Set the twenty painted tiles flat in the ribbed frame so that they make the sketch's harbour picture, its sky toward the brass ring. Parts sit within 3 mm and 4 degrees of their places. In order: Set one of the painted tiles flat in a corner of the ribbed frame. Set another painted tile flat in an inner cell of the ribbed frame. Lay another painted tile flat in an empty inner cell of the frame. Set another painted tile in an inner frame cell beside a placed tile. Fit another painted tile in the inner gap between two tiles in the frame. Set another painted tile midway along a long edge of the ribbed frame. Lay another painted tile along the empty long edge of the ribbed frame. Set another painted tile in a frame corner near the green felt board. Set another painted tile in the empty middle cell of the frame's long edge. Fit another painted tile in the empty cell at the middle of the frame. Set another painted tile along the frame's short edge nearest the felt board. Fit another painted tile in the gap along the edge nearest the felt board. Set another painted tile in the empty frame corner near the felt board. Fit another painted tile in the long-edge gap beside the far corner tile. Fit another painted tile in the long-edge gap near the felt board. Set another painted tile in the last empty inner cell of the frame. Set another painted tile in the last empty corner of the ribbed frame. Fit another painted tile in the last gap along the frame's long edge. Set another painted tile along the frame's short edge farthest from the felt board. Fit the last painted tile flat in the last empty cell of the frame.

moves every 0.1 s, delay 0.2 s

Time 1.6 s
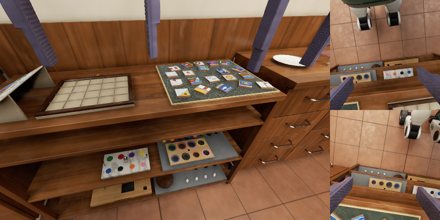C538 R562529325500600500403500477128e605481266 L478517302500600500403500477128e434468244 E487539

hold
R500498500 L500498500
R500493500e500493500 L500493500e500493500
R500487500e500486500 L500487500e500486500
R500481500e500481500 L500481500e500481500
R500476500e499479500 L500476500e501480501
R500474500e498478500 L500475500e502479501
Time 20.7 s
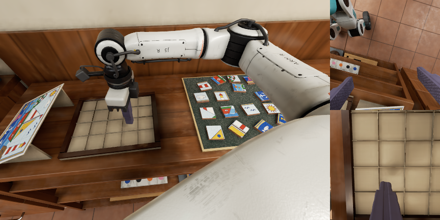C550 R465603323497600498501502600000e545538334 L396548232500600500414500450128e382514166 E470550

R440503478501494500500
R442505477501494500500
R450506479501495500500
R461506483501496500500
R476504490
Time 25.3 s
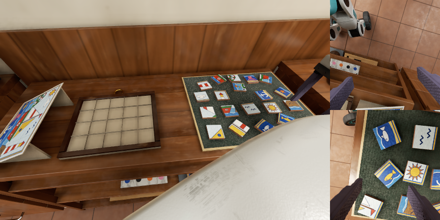C550 R621594330499600500487500599090e632534256 L396547232500600500414500450128e382514167 E470550

R500500500
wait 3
R499500500500498500473
R499499501500493500500
R498499501500487500500
R496501502500478500500
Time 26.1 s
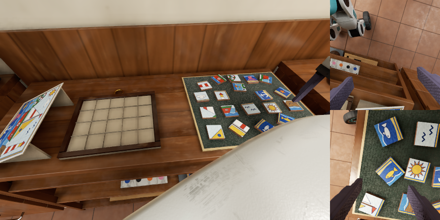C550 R623594330500600500487500599090e632534255 L396547232500600500414500450128e382514167 E470550

R494504503500469500500e501501504
R493510503500464500500e501502505
R493515503500463500500e501502504
R494517503500467499500e501501504
R495517503500474499500e501501503
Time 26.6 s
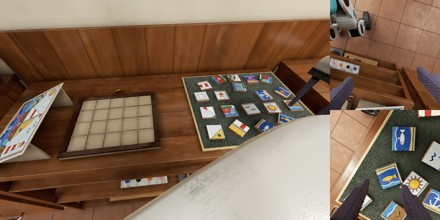C550 R621595331500600500449500586063e632534257 L396547232500600500414500450128e382514167 E470550

R497512501500483500500e499503502
R499506501500492500500e500500500
R500502500500497500500
R500501500
hold
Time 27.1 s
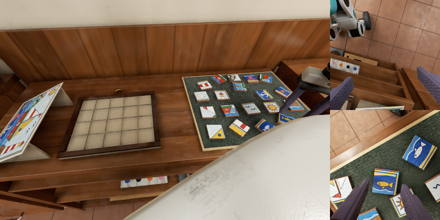C550 R619603332501600500415500552063e632534258 L396547232500600500414500450128e382514167 E470550

hold
R500503500
R499506500
R499510500
R500512500500500501500
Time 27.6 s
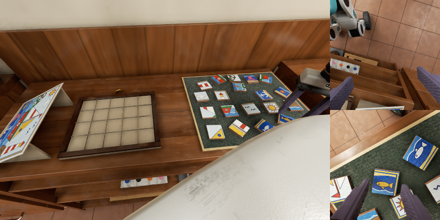C550 R618605332500600500414500551063e632534258 L396547232500600500414500450128e382514167 E470550

R500512501
R500511500
R500508500
R500504500500500500460
R500501501500500500460
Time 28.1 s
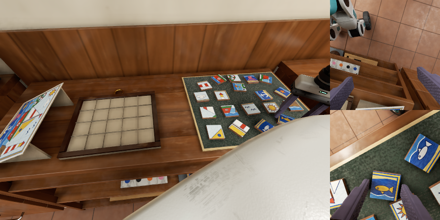C550 R618610332500600500414500552063e632534259 L396547232500600500414500450128e382514167 E470550

R500500500500500500460
Re500503498
R500500500500500500490
R499500500500500500490
R499499500500500500490
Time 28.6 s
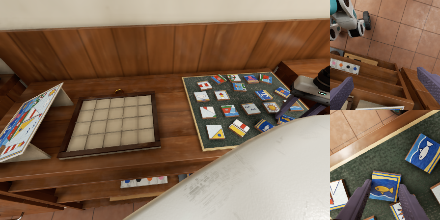C550 R618611332500600500414500552055e632534259 L396547232500600500414500450128e382514167 E470550

R500496500
R500492500
R497487500
R491483501
R477483503500498500500
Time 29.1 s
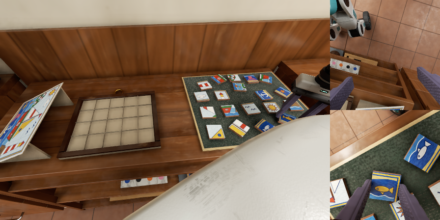C550 R618609332500600500414500552055e632535259 L396547232500600500414500450128e382514167 E470550

R462486504500495500500e498503514
R448492505500494500500
R438497506500494500500
R434500505500493500500
R433500504500493501500
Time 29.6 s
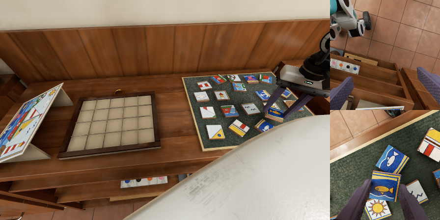C550 R599602334500600500411500546055e632535265 L396547232500600500414500450128e382514167 E470550

R433500502500493501500
R433500501500494501500
R433500500500494501500
R433500500500493501500
R433500498500493501500e462501554
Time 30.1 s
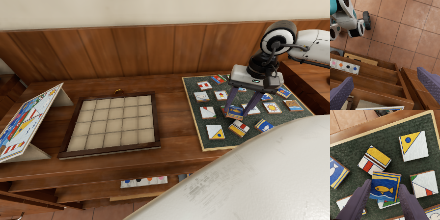C550 R562602335501600500406501534055e625534290 L396547232500600500414500450128e382514167 E470550

R433500497500494501500e456498551
R433500496500494501500e450497547 Le501499499
R433500494500493501500e445498542
R433499493500493501500e441499536
R433499491500494501500e438499530
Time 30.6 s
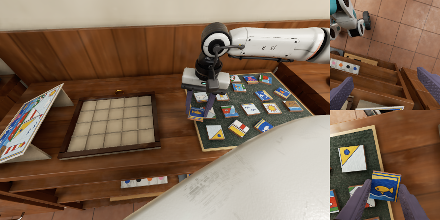C550 R526603334501600500403501522055e602534319 L396548232500600500414500450128e382514166 E470550

R433500490500494501500e437501524
R433500489500494501500e436501516
R434500487500494501500e434499510
R434499486501493501500
R434499485501493501500
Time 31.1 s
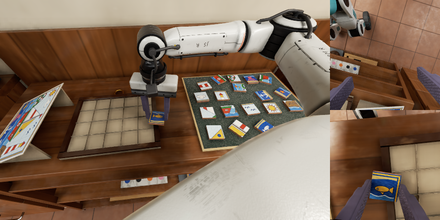C550 R489602328501600499401501511055e567533334 L396548232500600500414500450128e382514166 E470550

R435500484500493501500
R435501483500494502500
R435501481500494502500
R436503480500493501500
R439505479501493501500
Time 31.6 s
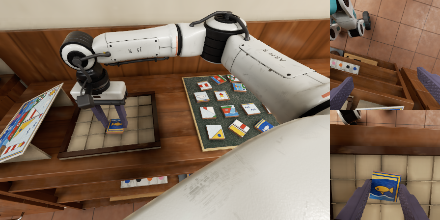C550 R454602319501600499400501499055e531534331 L396547232500600500414500450128e382514166 E470550

R447506481501494501500
R458505485501496502500
R473503491500497502500
R486502497
R495501499
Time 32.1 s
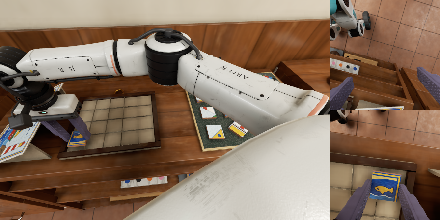C550 R426605308500600500401500489055e502535314 L396547232500600500414500450128e382514166 E470550

hold
hold
hold
R500504500
R500507500500499500500
R500509500
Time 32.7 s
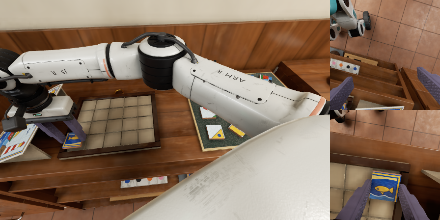C550 R423605308499600500401499488055e499536311 L396547232500600500414500450128e382514166 E470550

R500508500
R500506500
R500503500500500500510
R500501500500500500508
hold
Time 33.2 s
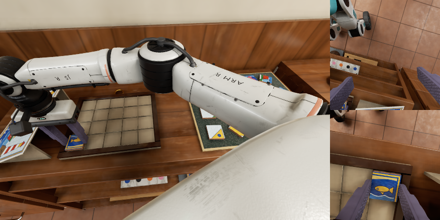C550 R423609308499600500401499487055e499538311 L396547232500600500414500450128e382514166 E470550

hold
R500499500
R500497500
R502493500
R510489501
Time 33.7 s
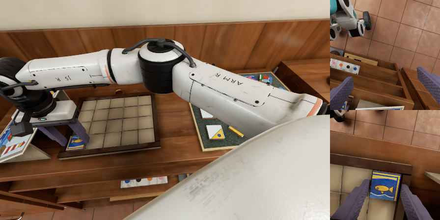C550 R423609308499600500401499487063e499538311 L396547232500600500414500450128e382514166 E470550

R521486502
R536487504500501499500
R549489505500502499500
R558493506
R562498505499502500500
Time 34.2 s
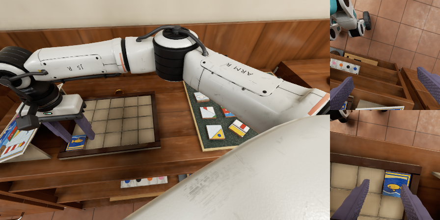C550 R432604309500600500401500488063e507535319 L396547232500600500414500450128e382514166 E470550

R563500505499502499500
R563501505
R563501506499502499500
R563501506
R563500505500502498500
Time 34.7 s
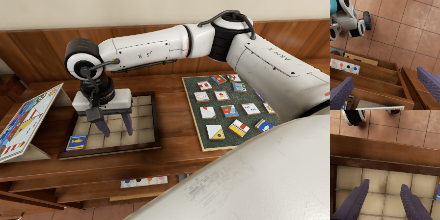C550 R465602312499600501400499491063e538534333 L396547232500600500414500450128e382514166 E470550

R563500505500502498500
R563501506
R564501506499501499500e567497482
R564502506499502499500
R563502506
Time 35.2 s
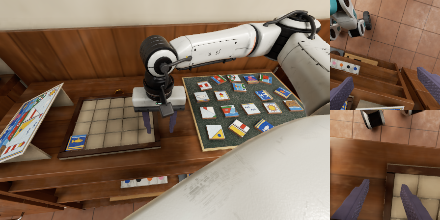C550 R499602315499600501400499494063e573534333 L396547232500600500414500450128e382514166 E470550

R563505506500502499500
R561509506500502499500
R553510505
R542509504500501498500
R527507503
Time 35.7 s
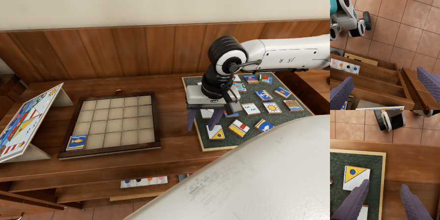C550 R530603318499600501400499497063e609534313 L396547232500600500414500450128e382514166 E470550

R514504501
R505501501
hold
hold
hold
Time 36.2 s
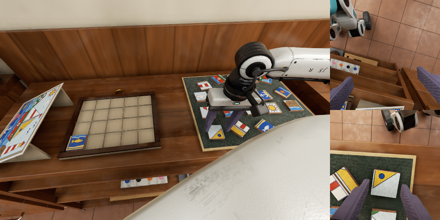C550 R546607319500600500400500498063e619535301 L396547232500600500414500450128e382514166 E470550

R500504500
R500508500499500501500
R500510499
R500508500
R500505500
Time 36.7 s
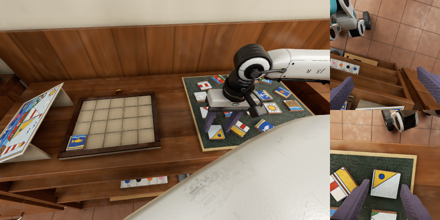C550 R546609320500600500400500498063e619535301 L396547232500600500414500450128e382514166 E470550

R500503500500501500460
R500501500500501500460
R500500500500500500460
hold
R500500500500500500460
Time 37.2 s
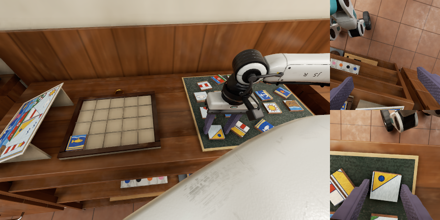C550 R546611319500600500400500499063e619535301 L396547232500600500414500450128e382514166 E470550

R500500500500500500490
R500499500500500500490
R500497500500500500490
R499493500
R497488501500501500500
R492484502500504500500
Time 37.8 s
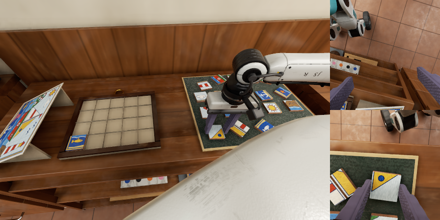C550 R546611319500600499400500499055e619535301 L396547232500600500414500450128e382514166 E470550

R480484506500510500500
R467488510500517500500
R455494513500523500500e460498543
R447497515500527500500e451497545
R443499516500529500500e446498540
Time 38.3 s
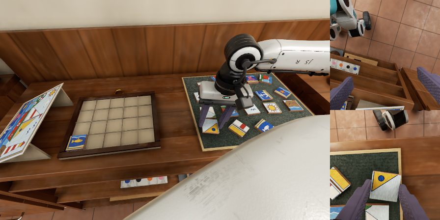C550 R540604321500600500400500510055e612535310 L396547232500600500414500450128e382514166 E470550

R442500517501529501500e445499532
R442500517501529501500e445499526
R443500516501530501500
R442501516500530501500
R442502517501530501500
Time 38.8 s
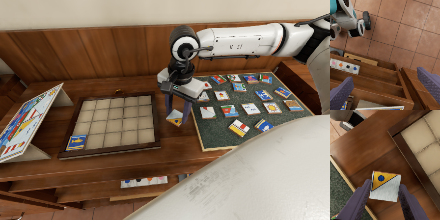C550 R507603331501600499422501562055e582534330 L396547232500600500414500450128e382514166 E470550

R443503517501530501500
R445505517501528501500
R452506515501525501500
R461505512501520501500
R475504508501513502500
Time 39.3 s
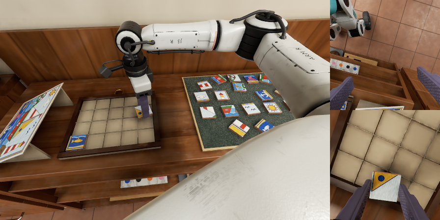C550 R476604339501600499467501594055e551535335 L396547232500600500414500450128e382514166 E470550

R488502505501506501500
R497501503500502501500
hold
R500500500
hold
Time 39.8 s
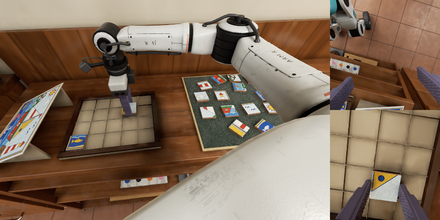C550 R464606343500600500487500599055e539536333 L396547232500600500414500450128e382514166 E470550

R500501500
R501504500
R502507500500501500500
R501508500
R500508500
R500506500
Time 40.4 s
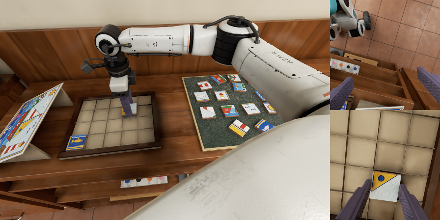C550 R464607343499600500488500599055e539537333 L396547232500600500414500450128e382514166 E470550

R500503500500500500510
R500500500500500500508
hold
hold
hold
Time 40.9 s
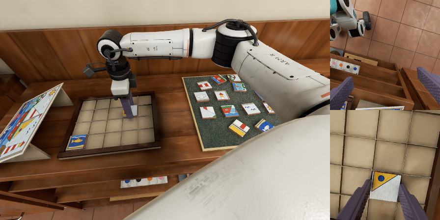C550 R464610343499600500488500599055e539538333 L396547232500600500414500450128e382514166 E470550

hold
hold
R501497500
R503494500
R510488500
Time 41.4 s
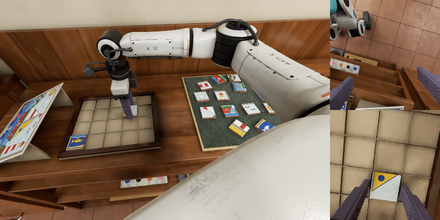C550 R464610343499600500488500599063e539538333 L396547232500600500414500450128e382514166 E470550

R519485500
R534485500500501500500
R548489499500502499500
R556494500500502499500e554494500
R559498500e557495494
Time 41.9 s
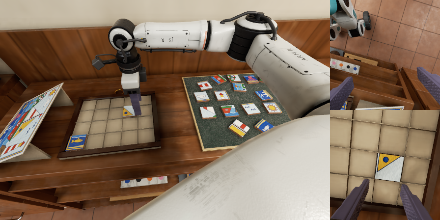C550 R473604343499600500489500599063e549535335 L396547232500600500414500450128e382514166 E470550

R561500499500502499500
R561501499
R561501500499502500500
R561502500499502499500
R560505499499502499500
